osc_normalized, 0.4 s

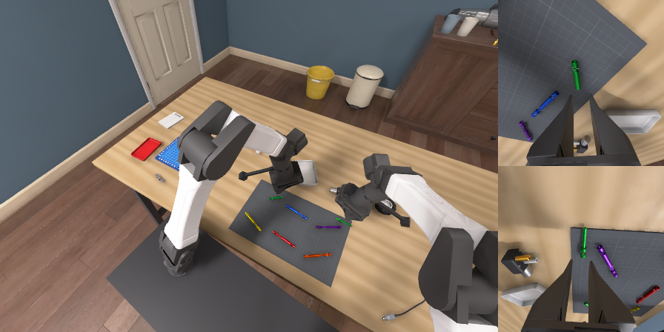R 490 -31 55, 0 36 -93, -100 -3 -1, 21. L 439 218 58, 21 -21 -95, 73 69 1, 21. Camera 16 44 741, 52 36 -78, 58 -82 0

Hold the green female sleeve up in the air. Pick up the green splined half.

[-0.032, 0.062, -0.138, 0.001, -0.053, 0.057, 0.43, -0.032, -0.006, -0.134, 0.018, -0.033, -0.013, 0.44]
